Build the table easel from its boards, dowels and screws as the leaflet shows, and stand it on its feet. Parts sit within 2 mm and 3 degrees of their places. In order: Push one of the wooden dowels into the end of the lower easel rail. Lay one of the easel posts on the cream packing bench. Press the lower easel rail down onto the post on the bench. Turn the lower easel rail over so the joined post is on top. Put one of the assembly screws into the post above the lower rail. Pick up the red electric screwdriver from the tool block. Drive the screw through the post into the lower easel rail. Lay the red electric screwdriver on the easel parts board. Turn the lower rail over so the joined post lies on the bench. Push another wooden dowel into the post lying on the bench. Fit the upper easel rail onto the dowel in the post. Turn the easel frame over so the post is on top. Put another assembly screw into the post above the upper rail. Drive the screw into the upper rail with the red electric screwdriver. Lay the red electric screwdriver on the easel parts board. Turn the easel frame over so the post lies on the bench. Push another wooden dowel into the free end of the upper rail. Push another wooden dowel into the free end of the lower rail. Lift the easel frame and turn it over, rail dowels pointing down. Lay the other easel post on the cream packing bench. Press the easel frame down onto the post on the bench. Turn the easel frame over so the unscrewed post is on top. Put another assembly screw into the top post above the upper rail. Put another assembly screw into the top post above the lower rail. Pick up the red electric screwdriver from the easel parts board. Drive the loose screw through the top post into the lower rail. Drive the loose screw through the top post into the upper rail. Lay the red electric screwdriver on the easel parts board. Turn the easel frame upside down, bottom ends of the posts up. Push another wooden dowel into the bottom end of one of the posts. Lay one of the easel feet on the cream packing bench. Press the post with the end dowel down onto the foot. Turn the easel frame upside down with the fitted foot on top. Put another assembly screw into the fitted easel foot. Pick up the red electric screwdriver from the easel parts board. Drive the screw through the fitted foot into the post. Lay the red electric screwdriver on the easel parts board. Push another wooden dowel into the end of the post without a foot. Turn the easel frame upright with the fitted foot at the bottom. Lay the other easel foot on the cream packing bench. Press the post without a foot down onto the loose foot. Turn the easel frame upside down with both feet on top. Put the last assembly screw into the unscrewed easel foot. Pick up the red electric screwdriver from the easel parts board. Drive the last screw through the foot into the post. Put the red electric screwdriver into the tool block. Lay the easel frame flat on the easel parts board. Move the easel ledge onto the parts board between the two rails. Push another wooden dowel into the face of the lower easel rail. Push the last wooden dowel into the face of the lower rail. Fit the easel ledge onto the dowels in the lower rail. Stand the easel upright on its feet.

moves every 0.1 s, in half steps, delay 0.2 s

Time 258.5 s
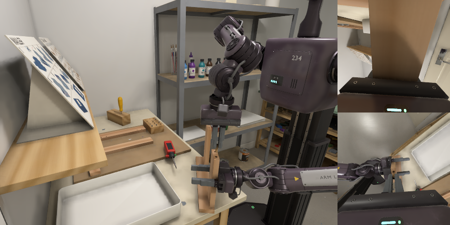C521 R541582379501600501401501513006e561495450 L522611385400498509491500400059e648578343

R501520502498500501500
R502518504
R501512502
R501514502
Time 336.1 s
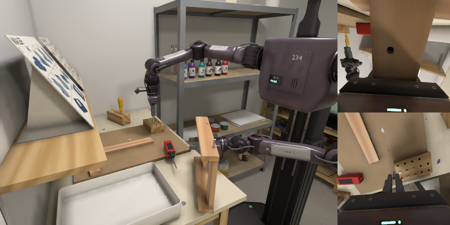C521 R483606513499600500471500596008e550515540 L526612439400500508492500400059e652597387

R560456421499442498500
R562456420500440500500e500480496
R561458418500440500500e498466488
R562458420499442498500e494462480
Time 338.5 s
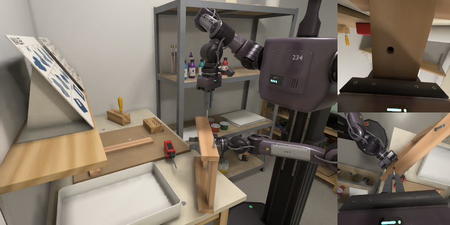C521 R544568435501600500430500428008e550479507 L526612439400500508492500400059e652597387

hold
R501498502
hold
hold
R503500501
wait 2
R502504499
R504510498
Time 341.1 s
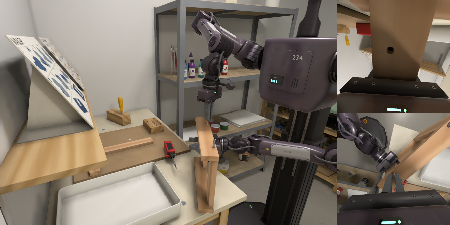C521 R545579434500600502430501428008e547483502 L526612439400500508492500400059e652597387

hold
R503498501
R503494501
R503486501
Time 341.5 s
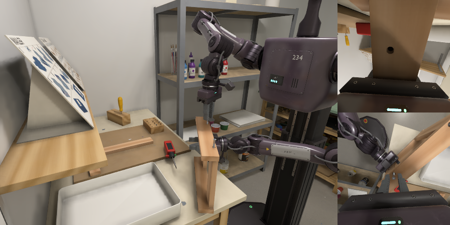C521 R545579434500600502430502428022e547483502 L526612439400500508492500400059e652597387

R499478503498496501500
R494468505496492502500
R485464515492484502540
R475470526487472500540
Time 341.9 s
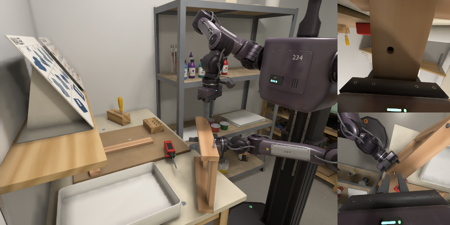C521 R544576434500600501432501427022e548481505 L526612439400500508492500400059e652597387

R465482536480460501540
R457492543477450503536
R456498546475446504500
R455500544474446507500e517558588
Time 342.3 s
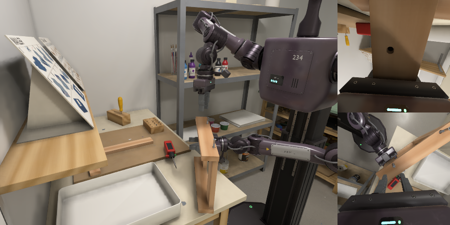C521 R538571440500599489452490413051e551484523 L526612439400500508492500400059e652597387

R457504543473446509500e515572580
R460510539474448511500e517568568
R462520536473448514500e519568558
R468532533473448517500
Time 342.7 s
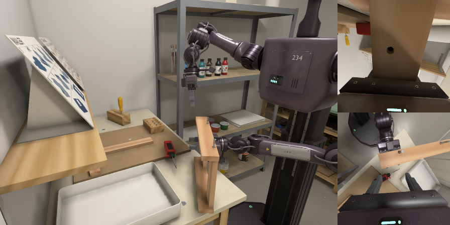C521 R527571450504595470491470405066e555498541 L526612439400500508492500400059e652597387

R472540528473450521500
R475548522474452523500e520554534
R477554521473454526500
R479556520472456528500
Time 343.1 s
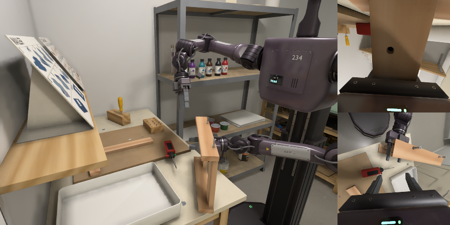C521 R520579457507588452531453418066e560511551 L526612439400500508492499400059e652597387

R479556520470456529500
R479556520469456532500
R479556520470458534500e502528504
R479556520471462535500
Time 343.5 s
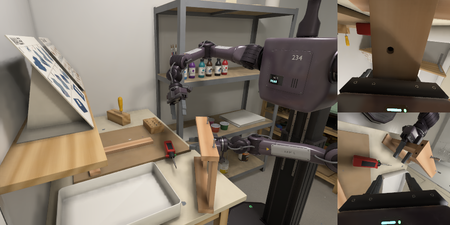C521 R514592461509577437565447446066e563518555 L526612439400500508492499400059e652597387

R480558522469464536500
R479554520469464539500
R478554523469468541500
R477554521469470541500
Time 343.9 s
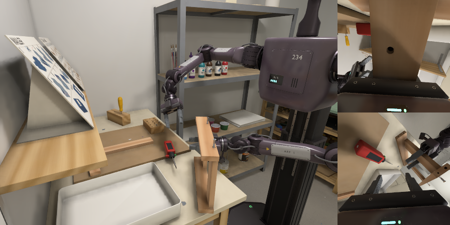C521 R509605466512563423589459480066e562523553 L526612439400500508492499400059e652597387

R480552522470472538500
R482546518471476535500
R489536513479482529500
R495522507488488520500
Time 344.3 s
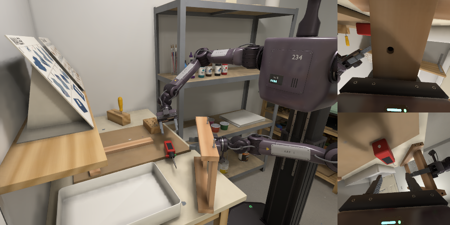C521 R504616471514547413599486509066e556531547 L526612439400500508492499400059e652597387

R497510504492494511500
hold
hold
hold
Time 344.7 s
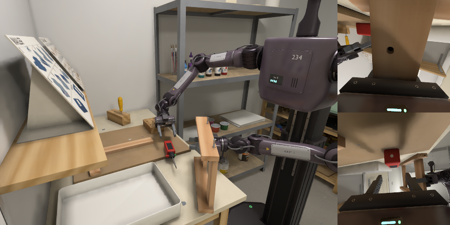C521 R502621473516541410598500518066e554535544 L526612439400500508492499400059e652597387

hold
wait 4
R502504495
R503512489
R506524481
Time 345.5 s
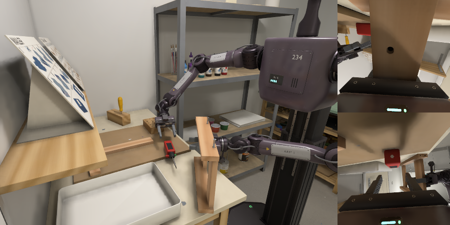C521 R502621473516541410598500517066e554536544 L526612439400500508492499400059e652597387

R506536472
R506542468
R507544469
R507536474
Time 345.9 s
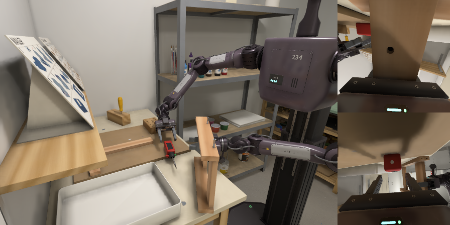C521 R503628468516541410598500518066e552541540 L526612439400500508492499400059e652597387

R506528481
R504518486
R504512491
hold
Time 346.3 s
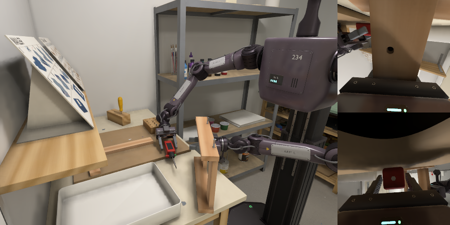C521 R504636463516541410598500518066e551547536 L526612439400500508492499400059e652597387

hold
R502498499500500500460
R502498499500500500460
R502498499500500500460
R502498499500500500460
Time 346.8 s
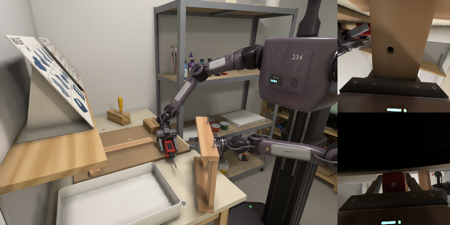C521 R504637462516541410598500517066e551547535 L526612439400500508492499400059e652597387

R502498499500500500460
R500500500500500500490
R500500500500500500490
R500500500501500502490
hold
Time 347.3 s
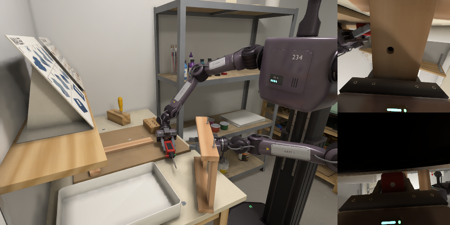C521 R504637462516541410598500518042e551547535 L526612439400500508492499400059e652597387

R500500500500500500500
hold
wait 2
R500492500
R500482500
